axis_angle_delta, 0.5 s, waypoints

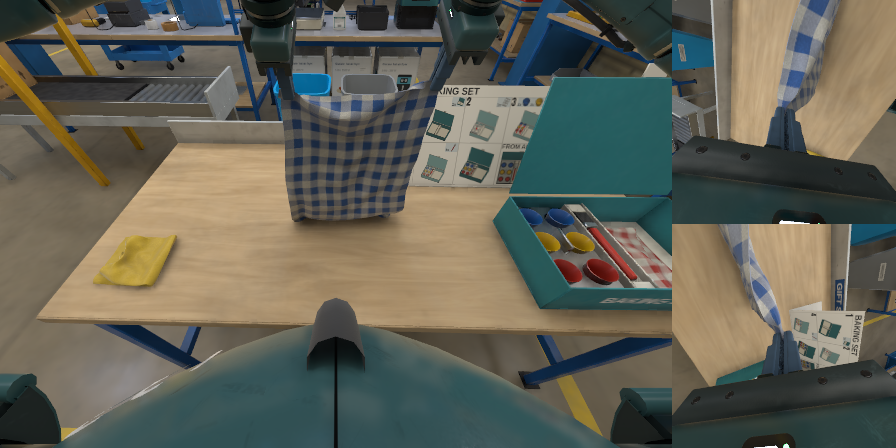R 592 -180 384, 38 2 -93, 93 3 38, 3. L 580 85 373, 37 1 -93, -93 1 -37, 2. Base. Head 0 49. Camera 108 0 551, 66 0 -75, 0 -100 0

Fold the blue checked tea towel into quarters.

right position: -5.1 -0.2 -2.5; rotation: -0.01 1.00 0.05 8.1; gripper: 0.5
left position: -5.2 -0.2 -2.5; rotation: -0.06 1.00 -0.01 8.7; gripper: 0.0
base: 0.0 0.0 0.0
head: 0.2 0.0
